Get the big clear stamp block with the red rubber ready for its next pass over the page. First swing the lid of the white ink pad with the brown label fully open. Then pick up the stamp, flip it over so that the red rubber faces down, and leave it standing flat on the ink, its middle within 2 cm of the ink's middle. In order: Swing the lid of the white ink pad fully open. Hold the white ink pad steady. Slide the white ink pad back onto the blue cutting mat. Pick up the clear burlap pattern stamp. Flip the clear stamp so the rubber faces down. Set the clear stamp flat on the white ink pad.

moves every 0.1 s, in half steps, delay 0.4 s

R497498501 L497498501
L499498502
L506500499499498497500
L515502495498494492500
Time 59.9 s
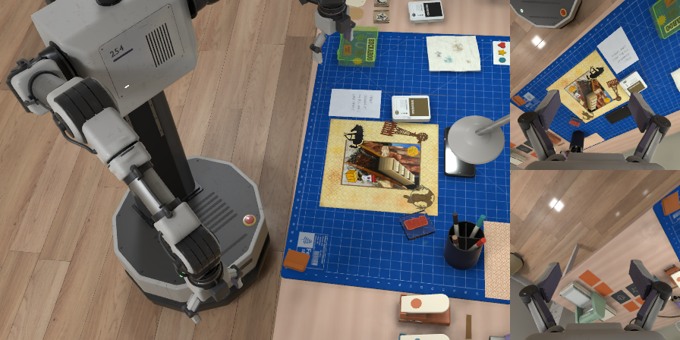C553 R441798388500600500576500565096e395705441 L512790552500600500576500566096e505695620

L530506491494488487500
L544506483490484482500
L557508478488480478500
L568508473486476474500
L576508468481474471500
L584504462475474469500
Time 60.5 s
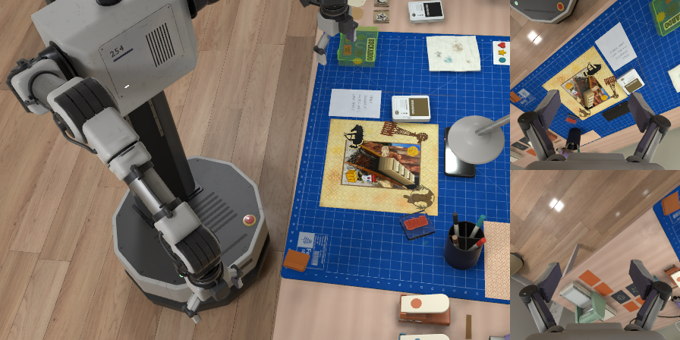C553 R441798388500600500576500565096e396705441 L515791551504600499573498568096e505695619

L588502457470474469500
L588500452465474470500
L584500447461476472500
L579500444458482477500
L570500440455486481500
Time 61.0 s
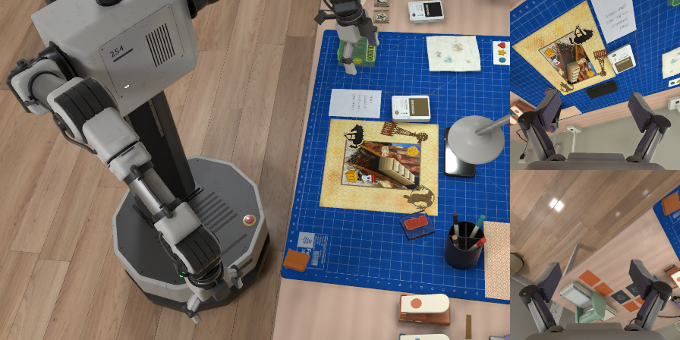C553 R441798388500600500576500565096e396705441 L533793544525596488557495582096e508697615

L557504442455492488500
L541512443456498495500
L527520448459502504500
L511532457466506512500
L498542466474508519500
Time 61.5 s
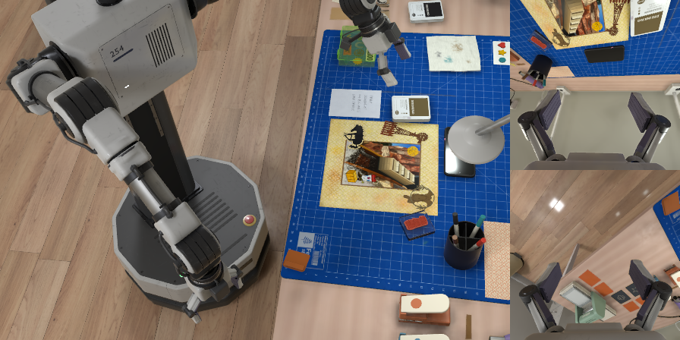C553 R441798388500600500576500565096e395705441 L553794531547582467542512590096e512700609

L487556480484510525500
L481566497492510531500
L476576515503510533500
L474582533512506534500
L476584549521502533500
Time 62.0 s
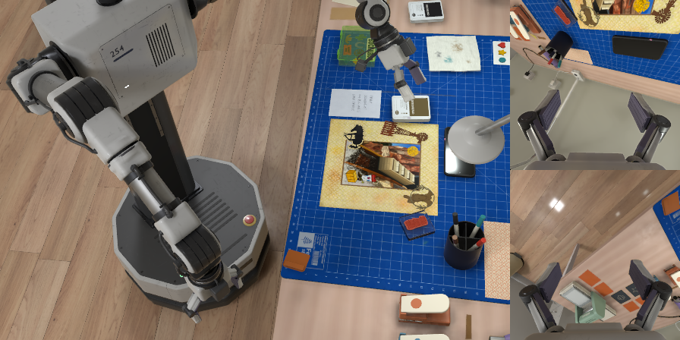C553 R441798388500600500576500565096e395705441 L560801519543571444541540582096e518706602

L480582561529498528500
L486580572534494525500
L493574581537490517500
L500566584537488512500
L506558583538488508500
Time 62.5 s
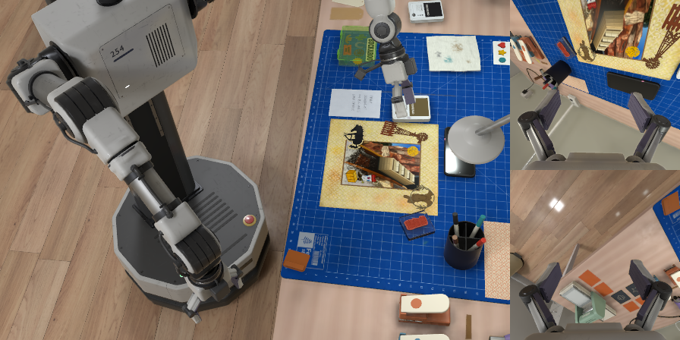C553 R441798388500600500576500565096e395705441 L556820522519581445533548581096e522714596

L509548578536488504500
L513540573533486500500
L516530563528488497500
L516522553525490495500
L512516544520492494500
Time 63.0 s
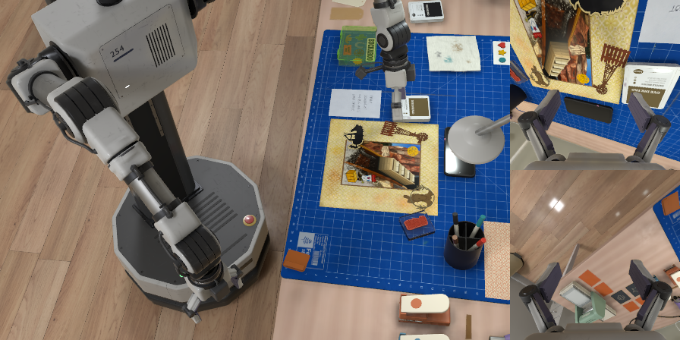C553 R441798388500600500576500565096e395705441 L555839541509595471521527594096e525721593

L509510530515492495500
L504504519509496497500
hold
L498496503
hold
